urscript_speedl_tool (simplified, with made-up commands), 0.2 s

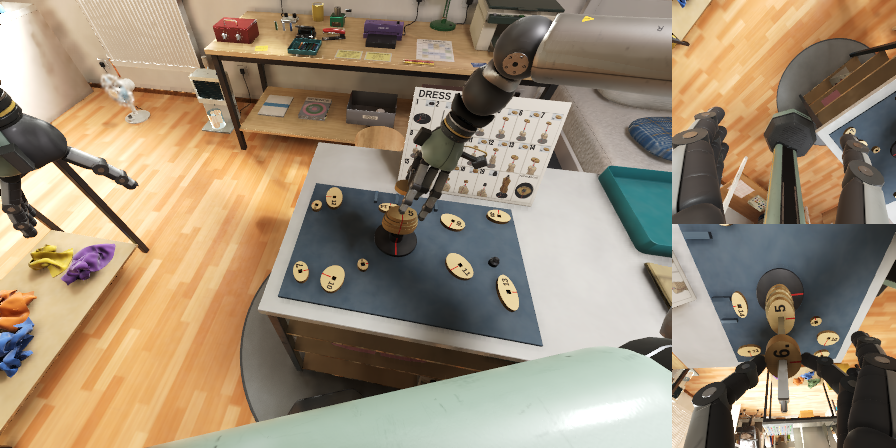R 169 456 466, -34 94 3, -12 -1 -99, 38, tips 0 -29 145, 23 81 144, 0 26 146, -23 81 143. L -426 348 322, -1 100 1, 82 0 57, 126, tips 0 76 145, 23 -74 147, 0 -74 147, -23 -74 147. Base. Camera 681, 0 79 61, 100 0 0

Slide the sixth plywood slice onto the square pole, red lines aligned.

right: speedl(in_tool([0.044, -0.001, 0.090, -0.01, -0.63, -0.02]), a=5)
right: rq_move(209)
right: set_thumb([0.000, 0.000, 0.000])
right: set_index([0.000, 0.005, -0.002])
right: set_middle([0.000, 0.005, 0.005])
right: set_ring([0.000, 0.007, 0.000])
left: speedl(in_tool([0.000, 0.000, 0.000, 0.00, 0.00, 0.00]), a=5)
left: rq_move(0)
left: set_thumb([0.000, 0.000, 0.000])
left: set_index([0.000, 0.000, 0.000])
left: set_middle([0.000, 0.000, 0.000])
left: set_ring([0.000, 0.000, 0.000])
set_base([0.000, 0.000, 0.00])
